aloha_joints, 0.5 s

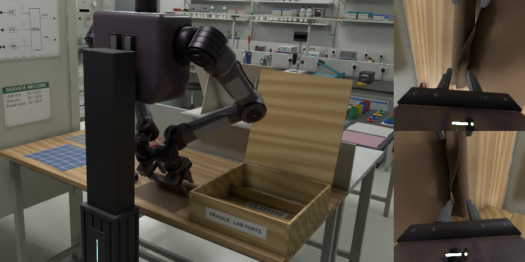R joints 48 13 -132 107 -55 -92 95, 224 -67 899, 63 0 -77, 77 0 63, 36. L joints 53 13 -137 109 -42 -91 87, 229 73 900, 64 0 -77, -77 0 -64, 36. Torso joints 941. Base. Camera -982 -932 1544, 79 55 -28, 58 -81 4
[0.919, 0.228, -2.383, 1.898, -0.733, -1.580, 1.520, 0.33, 0.846, 0.225, -2.295, 1.863, -0.955, -1.604, 1.656, 0.33, 0.941, 0.000, 0.000, 0.000]

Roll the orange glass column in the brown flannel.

[0.937, 0.384, -2.206, 1.994, -0.825, -1.369, 1.404, 0.49, 0.919, 0.321, -2.188, 1.966, -1.008, -1.365, 1.589, 0.48, 0.941, 0.000, 0.000, 0.000]
